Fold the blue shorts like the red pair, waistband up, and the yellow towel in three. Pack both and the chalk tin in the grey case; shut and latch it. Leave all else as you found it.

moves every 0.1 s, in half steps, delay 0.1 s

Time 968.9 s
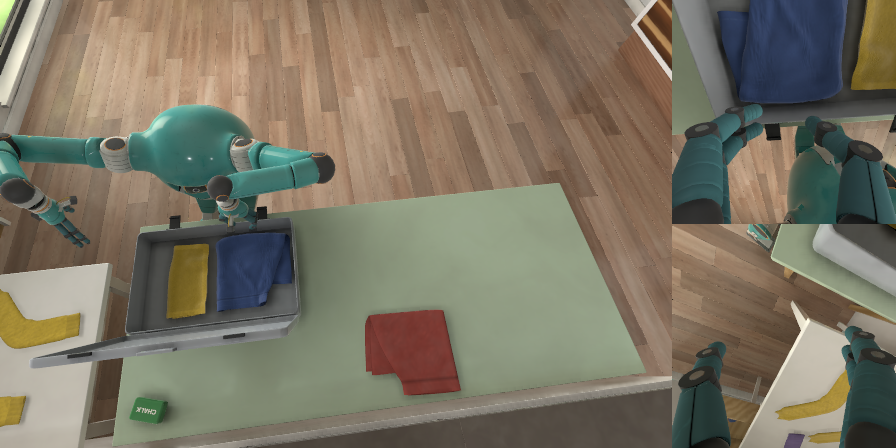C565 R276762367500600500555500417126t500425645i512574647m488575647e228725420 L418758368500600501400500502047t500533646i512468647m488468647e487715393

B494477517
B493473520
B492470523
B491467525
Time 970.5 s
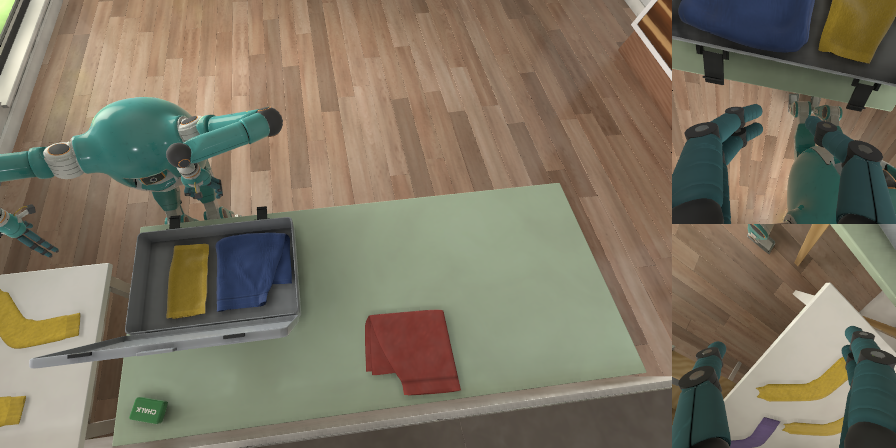C565 R248762356500600500576500435126t500425645i512574647m488575647e188725393 L385758395500600501403500475047t500533646i512468647m488468647e445715438

B497490508
B498494504
B499497502
B499496505
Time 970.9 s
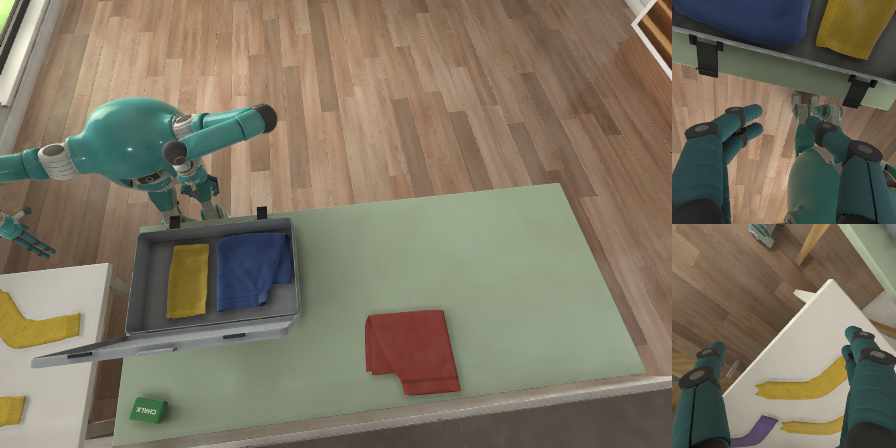C565 R246762355500600500577500437126t500425645i512574647m488575647e184725390 L382758397500600501404500473047t500533646i512468647m488468647e440715442

B497492511
B496487517
B495482522
B494478527
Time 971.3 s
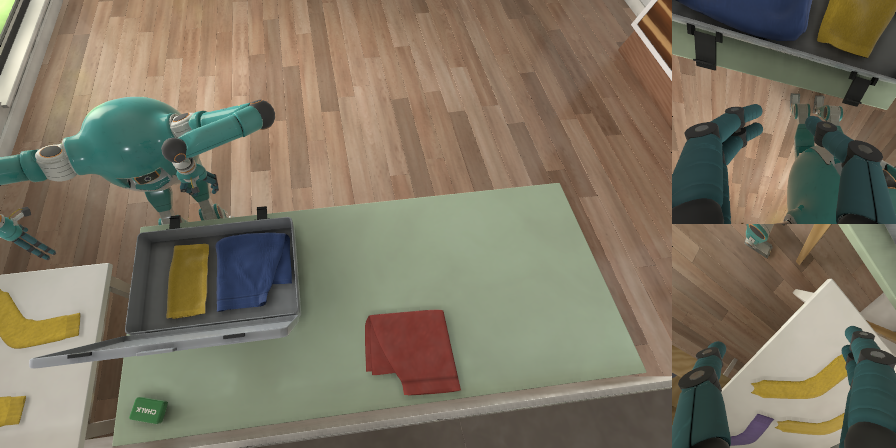C565 R246762353500600500580500440126t500425645i512574647m488575647e183725387 L380758400500600501405500469047t500533646i512468647m488468647e437715446

B493475532
B492472537
B491469540
B490466543
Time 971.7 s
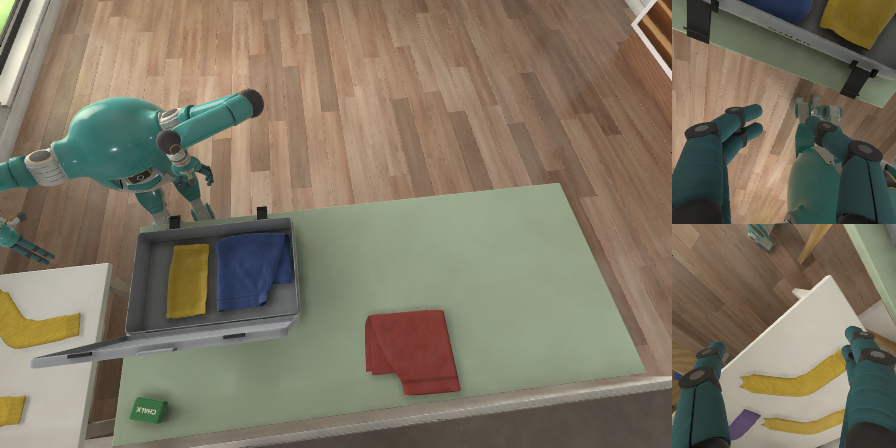C565 R246762347500600500585500448126t500425645i512574647m488575647e180725375 L374758408500600501409500459047t500533646i512468647m488468647e427715459

B490464544
B490463546
B490463547
B490462548
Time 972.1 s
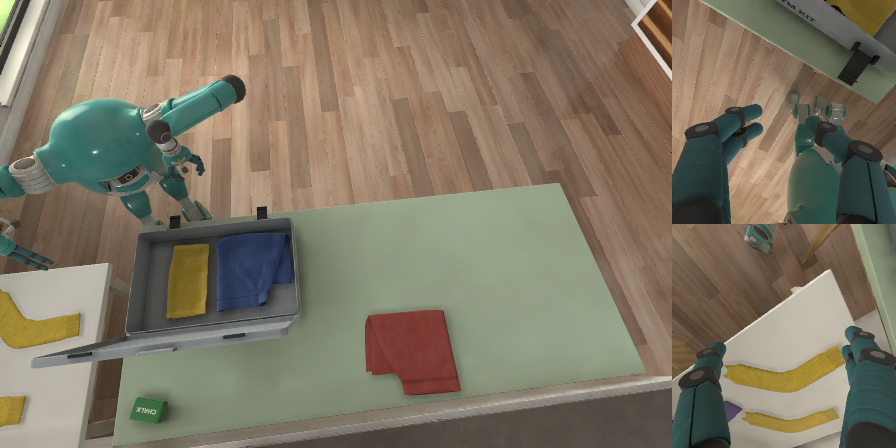C565 R245762339500600500592500460126t500425645i512574647m488575647e176725359 L364758417500600500415500447047t500533646i512468647m488468647e410715475

B490462548
B491464546
B491466544
B491467542
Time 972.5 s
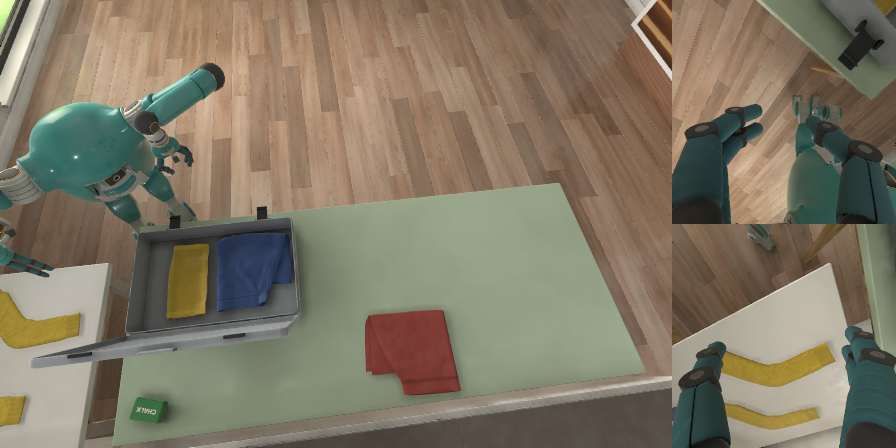C565 R247762331500600500597500474126t500425645i512574647m488575647e176725340 L353758426500600500424500436047t500533646i512468647m488468647e390715489

B491469539
B492472535
B493476531
B494480526
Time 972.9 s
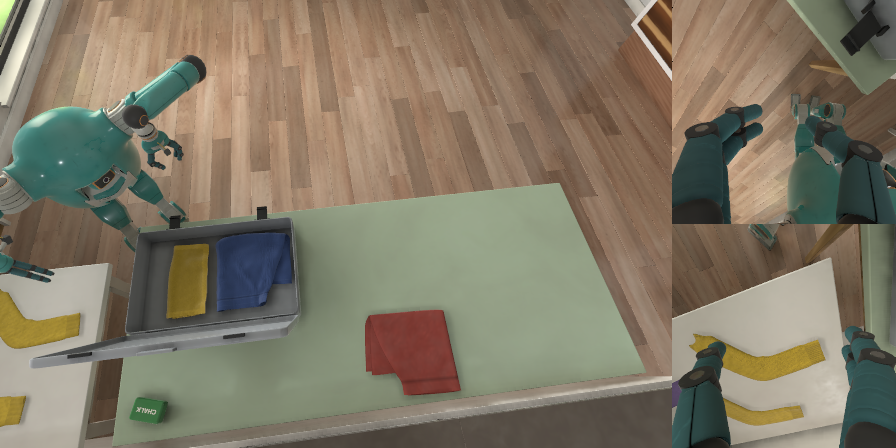C565 R248762325500600500599500485126t500425645i512574647m488575647e177725325 L343758431500600500431500427047t500533646i512468647m488468647e372715499

B495484521
B497488515
B498492510
hold
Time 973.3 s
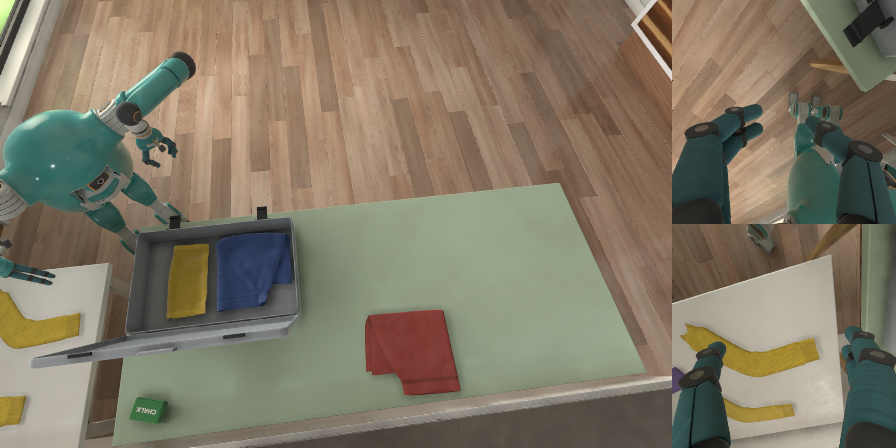C565 R250762322500600500600500491126t500425645i512574647m488575647e178725317 L338758433500600500436500423047t500533646i512468647m488468647e362715503

B500497506
B501493514
B502487526
B504480537
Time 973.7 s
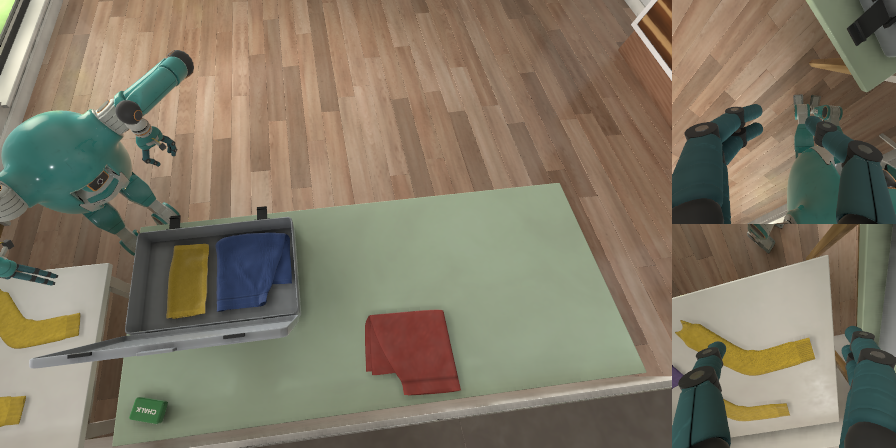C565 R253762321500600500600500494126t500425645i512574647m488575647e180725314 L338758435499600500438500421047t500533646i512468647m488468647e359715505

B505475546
B505472554
B506469560
B507466565
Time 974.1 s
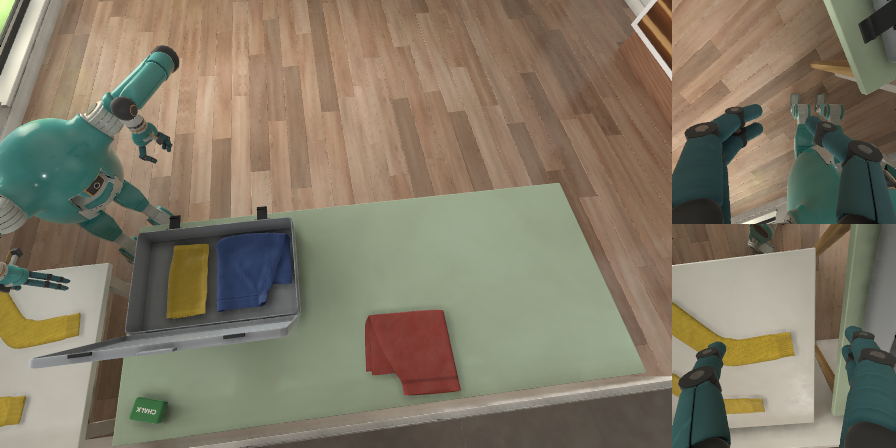C565 R265762314500600500600500509126t500425645i512574647m488575647e193725298 L332758440499600500451500413047t500533646i512468647m488468647e345715511

B508465567
B508465567
B507466565
B506468563
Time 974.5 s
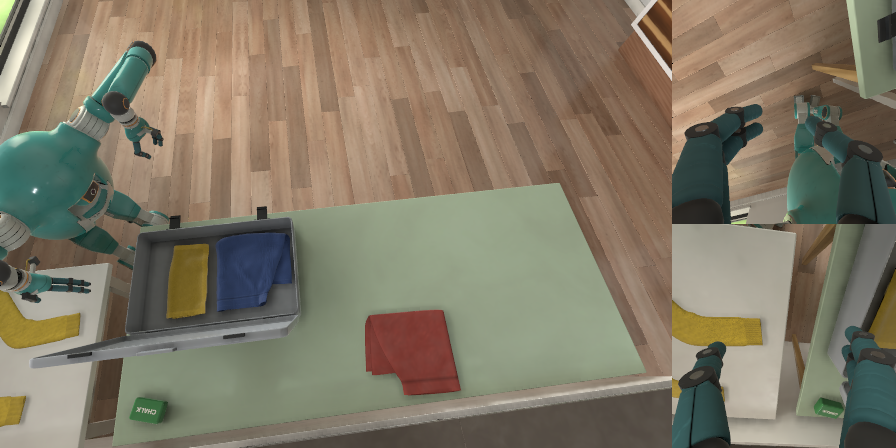C565 R284762308500600500596500529126t500425645i512574647m488575647e217725278 L325758445499600500469500405047t500533646i512468647m488468647e322715517

B506471557
B505474550
B504479541
B503484531
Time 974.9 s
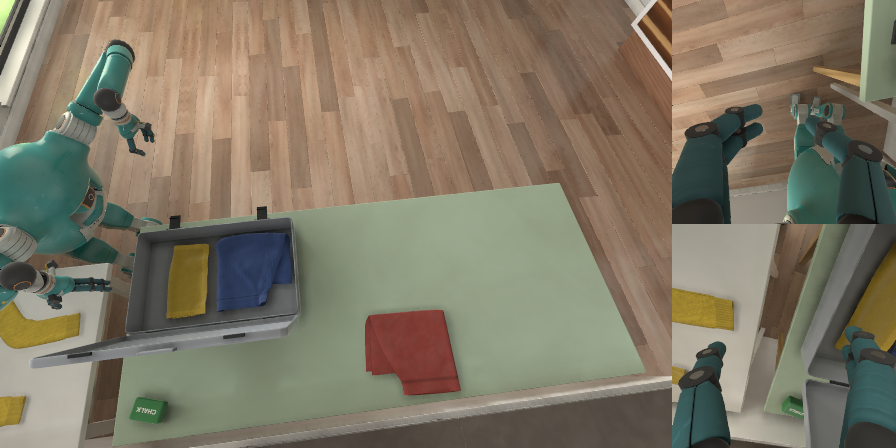C565 R300762306500600500589500545126t500425645i512574647m488575647e240725265 L317758448499600500486500401047t500533646i512468647m488468647e301715519

B502490520
B501495509
hold
hold
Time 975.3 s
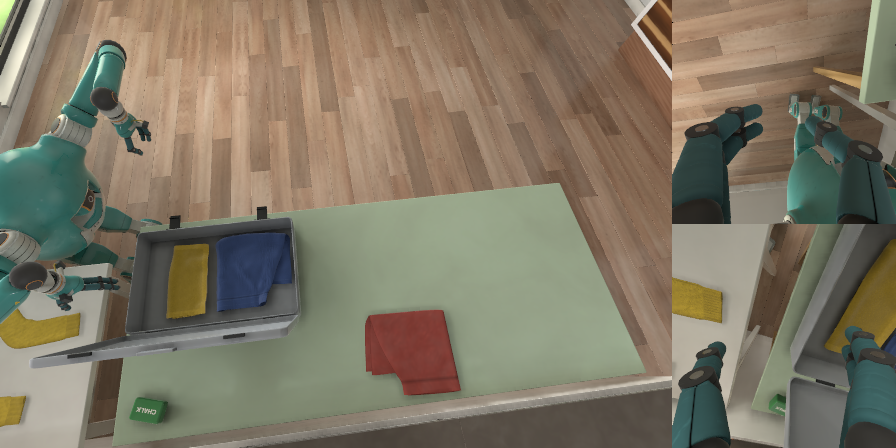C565 R306762306500600500587500549126t500425645i512574647m488575647e250725261 L315758448499600500491500400047t500533646i512468647m488468647e294715519

hold
hold
R488504487500502500500
R476506473499504499500
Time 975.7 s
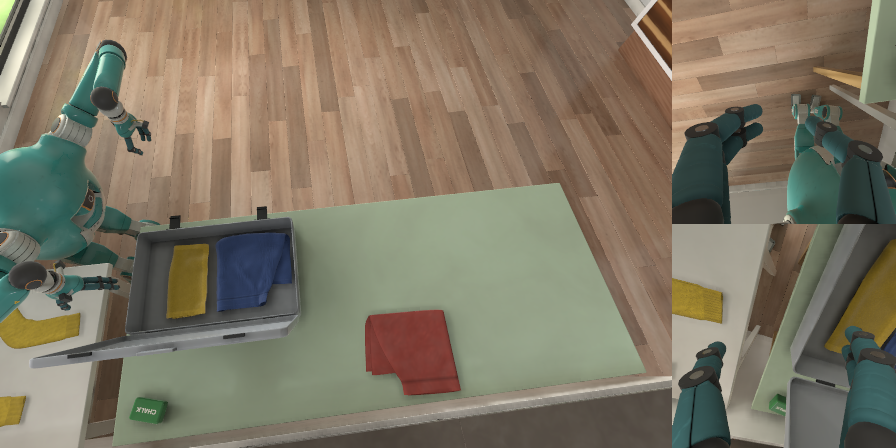C565 R305762306500600500587500549126t500425645i512574647m488575647e250725262 L315758449499600500491500400047t500533646i512468647m488468647e294715519

R463510461499508499500
R456512451500510497500
R454514439500512497500
R453518432497512497500
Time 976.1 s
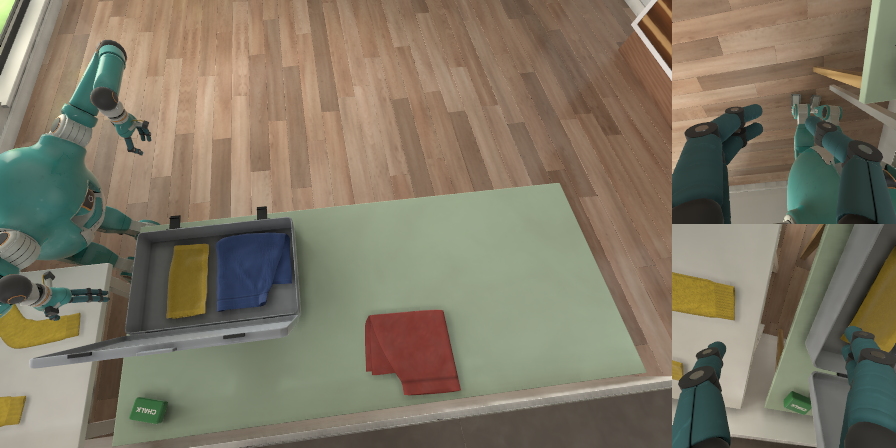C565 R297764297502600500590498543126t500425645i512574647m488575647e236727261 L315758448499600500491500400047t500533646i512468647m488468647e294715519

R459520424497512497500e423522515
R472520420497514497500e437524513
R489522419497516497500
R501524416497518497500
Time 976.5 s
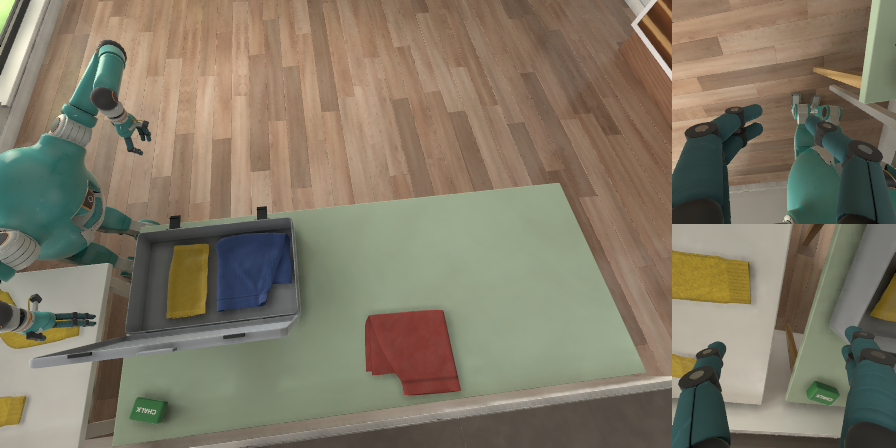C565 R290769280504600498594496534126t500425645i512574647m488575647e219732264 L315758448499600500491500400047t500533646i512468647m488468647e294715519

R508524415496520498500
R513522416496520498500
R513522416497518497500e509498498
R513524416497518497500e512504495
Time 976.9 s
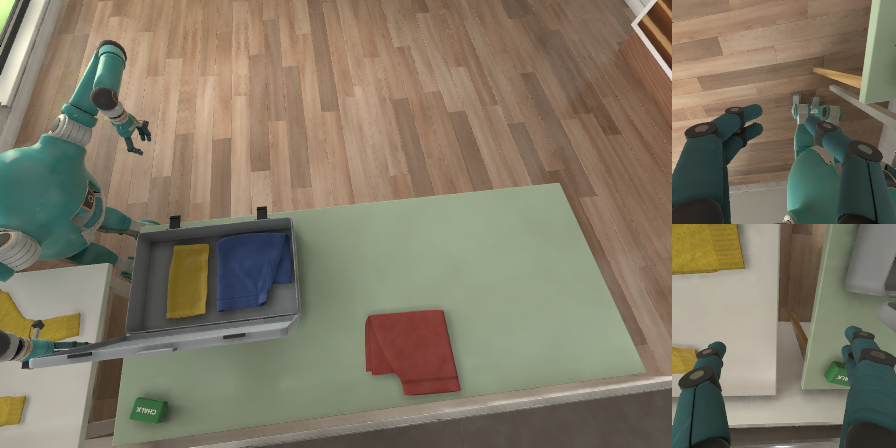C565 R292774262505600496598495520126t500425645i512574647m488575647e216731266 L315758449499600500491500400047t500533646i512468647m488468647e294715519

R516524416497518497500e516500494
R519524419497518497500e523496493
R522526422496518498500e527496492
R526528424496518498500
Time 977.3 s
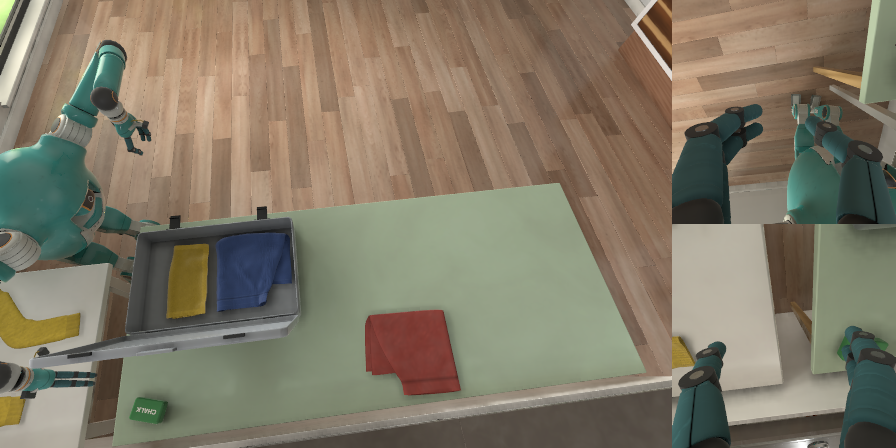C565 R296779243507600495600494506126t500425645i512574647m488575647e219731264 L315758448499600500491500400047t500533646i512468647m488468647e294715519

R541528434497516497500
R557526444499514499500
R569524454499510499500
R576522465499510499500
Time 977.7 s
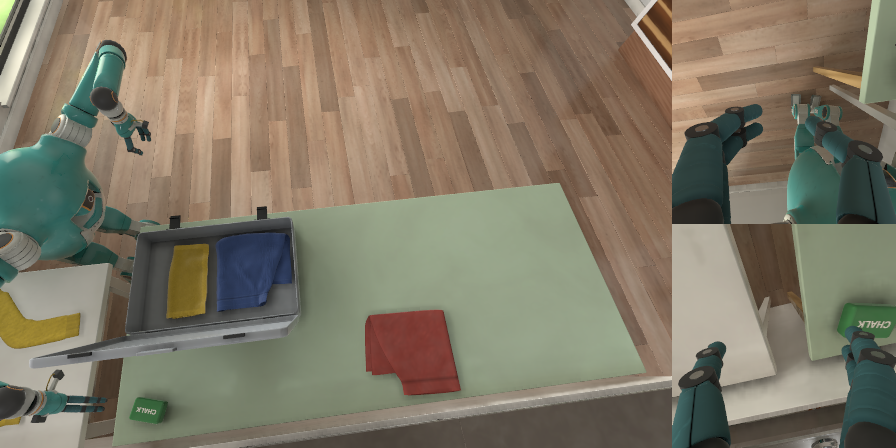C565 R306785229507600493600493495126t500425645i512574647m488575647e231729261 L315758448499600500491500400047t500533646i512468647m488468647e294715519

R574520472499508499500
R566516478499506499500
R553512485499506499500
R539508490
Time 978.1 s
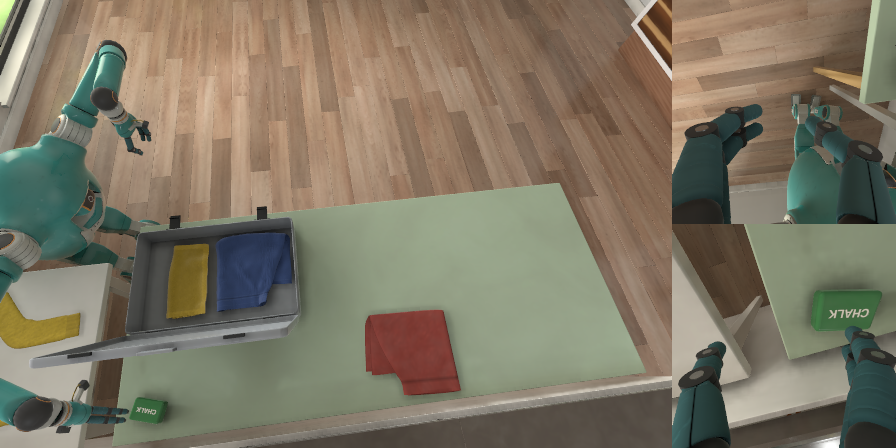C565 R321789224507600493599492489126t500425645i512574647m488575647e249729260 L315758448499600500491500400047t500533646i512468647m488468647e294715519

R520504496499502499500
R507502499
hold
hold
R511500501
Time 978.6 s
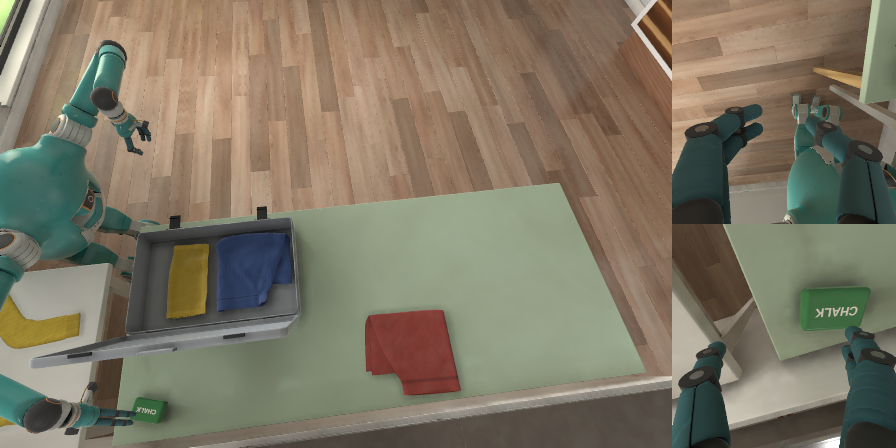C565 R325790223508599492599492488126t500425645i512574647m488575647e255729261 L315758448499600500491500400047t500533646i512468647m488468647e294715519

R525500501
R541502504
R551506506
R558510505499500499500e559504512
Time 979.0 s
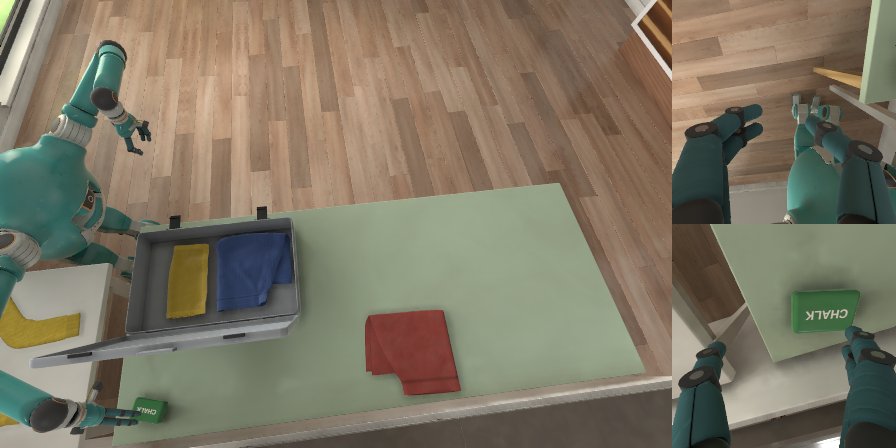C565 R330790223508599492599492488126t500425645i512574647m488575647e260730261 L315758448499600500491500400047t500533646i512468647m488468647e294715519

R562516504t500501500i500499500m500499500e566504517
R558528505
R545542503t500503500i500497500m500497500
R527548500t500504502i500497501m500496501
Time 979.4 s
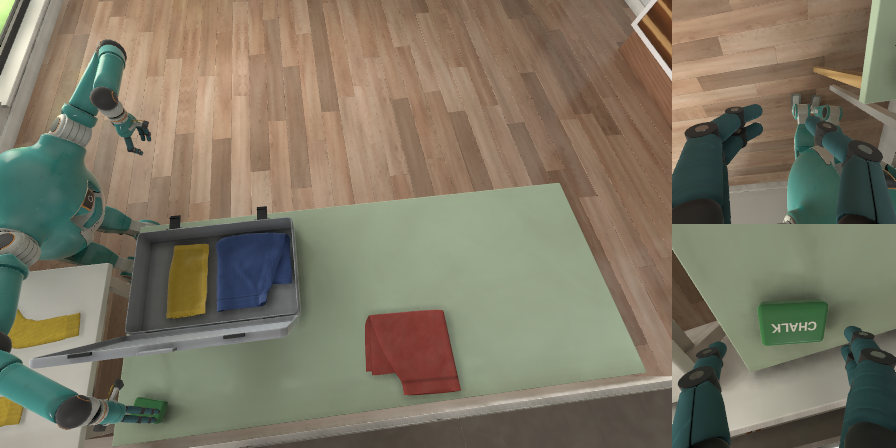C565 R343794224508599492599491488126t500426646i512573647m488574647e274731265 L315758449499600500491500400047t500533646i512468647m488468647e294714519

R511550501t500502500i500498500m500498500
R503542500t500504501i500498501m500498501
R500532500t500510502i500493502m500493502
R500518500t500501500i500499500m500499500
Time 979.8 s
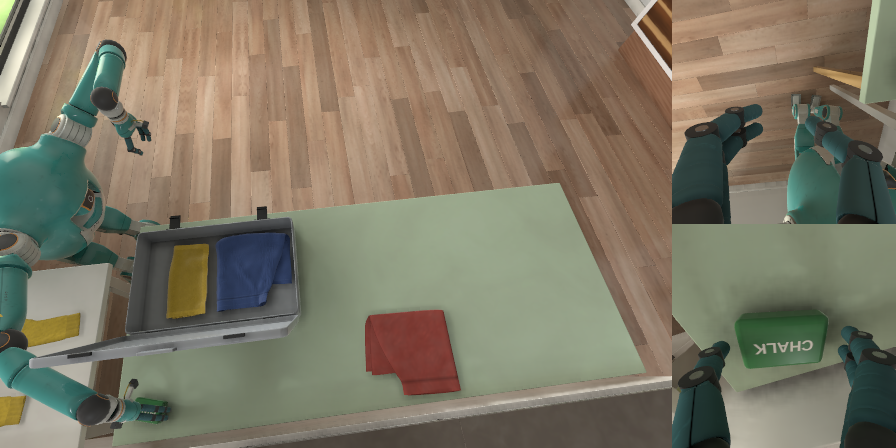C565 R347805224508599492599491488124t500429646i512571647m488570648e278736266 L315758448499600500491500400047t500533646i512468647m488468647e294715519

Rt500506502i500495501m500495501
Rt500497499i500503499m500504499
Rt500504500i500498500m500499500
R499500499t500498497i500501498m500501498
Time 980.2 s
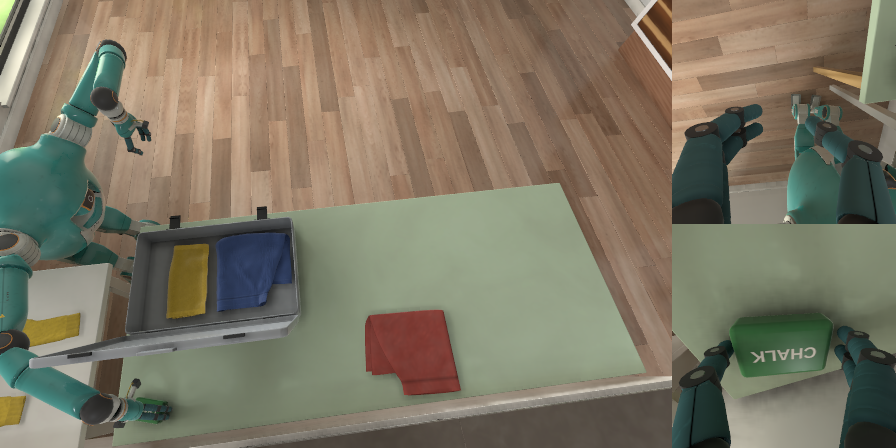C565 R347807224508599492599491488117t500434648i512567648m488568648e279737266 L315758449499600500491500400047t500533646i512468647m488468647e294715519

Rt500507498i500492498m500492498
Rt500508498i500492498m500492498
Rt500509499i500490499m500490499
Rt500507500i500488500m500489500
